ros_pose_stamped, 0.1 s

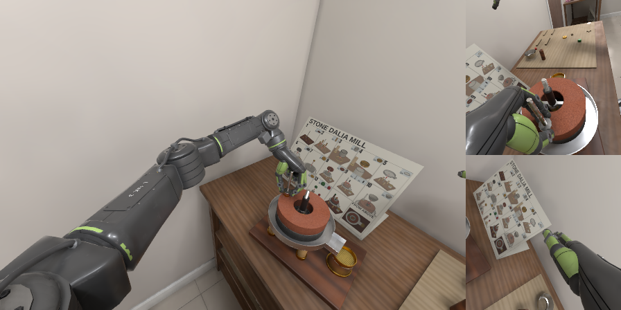R 514 -280 326, -1 0 -100, 100 9 -1, 30, tips 56 104 74, 27 144 96, 4 154 102, -18 145 97, -40 123 85. L 558 87 181, -33 -4 -94, -12 99 0, 16, tips 16 -32 124, 23 -63 125, 5 -63 124, -10 -42 57, -22 -42 51. Base. Head 28 36. Camera 103 40 623, 72 38 -58, 47 -89 0
right_pose: {position: {x: 0.5139, y: -0.2796, z: 0.3264}, orientation: {x: -0.675, y: -0.738, z: 0.003, w: 0.002}}
right_gripper: {position: 0.0298}
right_thumb: {thumb_x: 0.0558, thumb_y: 0.1038, thumb_z: 0.0740}
right_index: {index_x: 0.0269, index_y: 0.1436, index_z: 0.0965}
right_middle: {middle_x: 0.0041, middle_y: 0.1536, middle_z: 0.1021}
right_ring: {ring_x: -0.0176, ring_y: 0.1451, ring_z: 0.0975}
right_little: {little_x: -0.0401, little_y: 0.1226, little_z: 0.0851}
left_pose: {position: {x: 0.5575, y: 0.0867, z: 0.1807}, orientation: {x: 0.057, y: -0.984, z: 0.010, w: 0.168}}
left_gripper: {position: 0.0159}
left_thumb: {thumb_x: 0.0159, thumb_y: -0.0323, thumb_z: 0.1236}
left_index: {index_x: 0.0234, index_y: -0.0628, index_z: 0.1246}
left_middle: {middle_x: 0.0052, middle_y: -0.0635, middle_z: 0.1243}
left_ring: {ring_x: -0.0098, ring_y: -0.0422, ring_z: 0.0566}
left_little: {little_x: -0.0219, little_y: -0.0415, little_z: 0.0513}
base: {forward: 0.0000, left: 0.0000, turn_left: 0.000}
head: {pan: 0.484, tilt: 0.621}

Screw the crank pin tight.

right_pose: {position: {x: 0.5139, y: -0.2799, z: 0.3263}, orientation: {x: -0.675, y: -0.738, z: 0.003, w: 0.003}}
right_gripper: {position: 0.0296}
right_thumb: {thumb_x: 0.0556, thumb_y: 0.1038, thumb_z: 0.0747}
right_index: {index_x: 0.0272, index_y: 0.1433, index_z: 0.0966}
right_middle: {middle_x: 0.0044, middle_y: 0.1533, middle_z: 0.1015}
right_ring: {ring_x: -0.0175, ring_y: 0.1451, ring_z: 0.0975}
right_little: {little_x: -0.0402, little_y: 0.1226, little_z: 0.0850}
left_pose: {position: {x: 0.5581, y: 0.0866, z: 0.1806}, orientation: {x: 0.075, y: -0.984, z: 0.009, w: 0.161}}
left_gripper: {position: 0.0010}
left_thumb: {thumb_x: 0.0159, thumb_y: -0.0463, thumb_z: 0.1196}
left_index: {index_x: 0.0224, index_y: -0.0568, index_z: 0.1226}
left_middle: {middle_x: 0.0052, middle_y: -0.0575, middle_z: 0.1223}
left_ring: {ring_x: -0.0098, ring_y: -0.0432, ring_z: 0.0556}
left_little: {little_x: -0.0213, little_y: -0.0408, little_z: 0.0520}
base: {forward: -0.0001, left: -0.0003, turn_left: 0.000}
